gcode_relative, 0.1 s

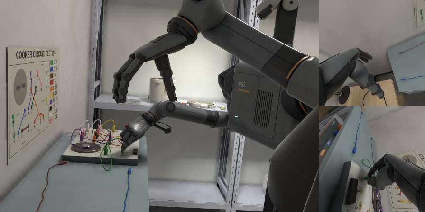R 414 -418 68, 54 -25 -81, 65 73 21, 0, tips 16 37 123, 24 57 125, 6 45 63, -14 43 56. L 547 184 372, 0 0 -100, -100 0 0, 96, tips 17 13 122, 29 -106 123, 6 -107 125, -18 -107 121. Base. Camera 769 811 468, -37 -91 -17, -93 36 8

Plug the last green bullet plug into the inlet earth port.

T1 G91 G1 X0.1 Y-0.6 Z-1.8
T1 M100 (thumb) 0.7 -2.6 0.8
T1 M100 (index) 1.0 1.8 1.0
